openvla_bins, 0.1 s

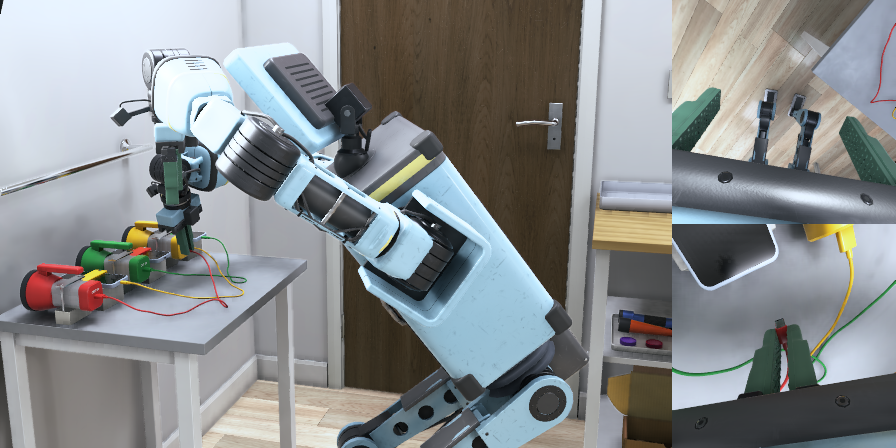R -353 56 2014, 9 85 52, 44 -50 74, 8. L -282 -59 1485, 1 97 24, -12 -24 96, 110. Base. Camera 621, -1 -97 -24

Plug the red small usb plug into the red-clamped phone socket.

122 132 129 132 115 125 0 128 128 128 128 128 128 255 128 128 128
